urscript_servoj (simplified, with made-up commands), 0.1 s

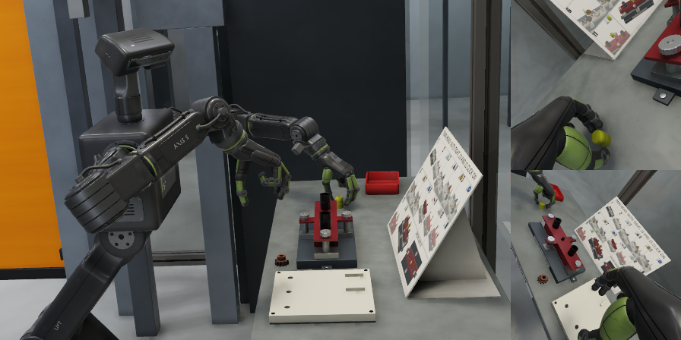R joints 129 80 -98 130 101 -74 23, 360 -249 221, 0 0 -100, 86 51 0, 63, tips 15 8 124, 24 86 125, 6 86 126, -10 40 66, -21 39 59. L joints 69 64 -72 104 68 -57 23, 522 283 25, -1 0 -100, -94 33 1, 32, tips 15 -24 125, 24 -70 126, 6 -70 125, -10 -40 66, -22 -39 60. Torso joints 390. Base. Camera 525 -1689 703, -12 95 -28, 99 10 -7
right: servoj([2.2544, 1.3909, -1.7035, 2.2710, 1.7693, -1.2964, 0.4065])
right: rq_move(89)
right: set_thumb([0.015, 0.008, 0.124])
right: set_index([0.024, 0.086, 0.125])
right: set_middle([0.006, 0.086, 0.126])
right: set_ring([-0.010, 0.040, 0.066])
right: set_little([-0.021, 0.039, 0.059])
left: servoj([1.2017, 1.1224, -1.2530, 1.8186, 1.1789, -0.9944, 0.3989])
left: rq_move(171)
left: set_thumb([0.015, -0.024, 0.125])
left: set_index([0.024, -0.070, 0.126])
left: set_middle([0.006, -0.070, 0.125])
left: set_ring([-0.010, -0.040, 0.066])
left: set_little([-0.022, -0.039, 0.060])
set_torso([0.390])
set_base([0.000, 0.000, 0.0000])

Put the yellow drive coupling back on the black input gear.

right: set_thumb([0.015, 0.008, 0.125])
right: set_little([-0.021, 0.040, 0.059])
left: servoj([1.2012, 1.1227, -1.2533, 1.8174, 1.1788, -0.9941, 0.3984])
left: rq_move(177)
left: set_thumb([0.015, -0.026, 0.125])
left: set_index([0.024, -0.067, 0.126])
left: set_little([-0.021, -0.039, 0.059])
set_base([0.000, 0.000, 0.0002])
